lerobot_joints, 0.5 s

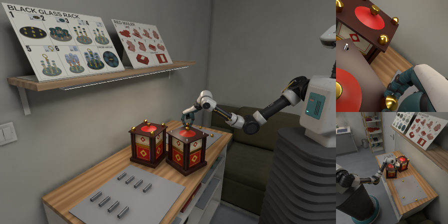R joints 38 10 84 -8 -90 26, 593 -353 237, 1 1 -100, 84 -54 0, 17, tips 15 30 124, 24 62 126, 6 63 125, -10 41 57, -22 41 52. Torso joints 443. Base. Camera 790 782 724, -5 -94 -33, -100 6 0
{"j1.pos": 38.3, "j2.pos": 10.2, "j3.pos": 84.5, "j4.pos": -8.3, "j5.pos": -89.7, "j6.pos": 26.3, "grip.pos": 18, "thumb_x.pos": 14.8, "thumb_y.pos": 30.1, "thumb_z.pos": 124.4, "index_x.pos": 23.9, "index_y.pos": 61.9, "index_z.pos": 126.0, "middle_x.pos": 5.9, "middle_y.pos": 62.8, "middle_z.pos": 124.9, "ring_x.pos": -9.6, "ring_y.pos": 41.0, "ring_z.pos": 57.3, "little_x.pos": -21.5, "little_y.pos": 40.8, "little_z.pos": 51.7, "t1.pos": 442.7, "forward.pos": 0.0, "left.pos": 0.0, "turn_left.pos": 0.0}

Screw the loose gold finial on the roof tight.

{"j1.pos": 53.6, "j2.pos": 1.9, "j3.pos": 52.3, "j4.pos": -37.0, "j5.pos": -103.6, "j6.pos": 81.9, "grip.pos": 2, "thumb_x.pos": 17.0, "thumb_y.pos": 44.9, "thumb_z.pos": 120.1, "index_x.pos": 22.1, "index_y.pos": 53.6, "index_z.pos": 123.6, "middle_x.pos": 5.9, "middle_y.pos": 56.7, "middle_z.pos": 123.0, "ring_x.pos": -10.2, "ring_y.pos": 43.7, "ring_z.pos": 55.4, "little_x.pos": -21.3, "little_y.pos": 41.0, "little_z.pos": 51.3, "t1.pos": 442.8, "forward.pos": 0.0, "left.pos": 0.1, "turn_left.pos": 0.0}
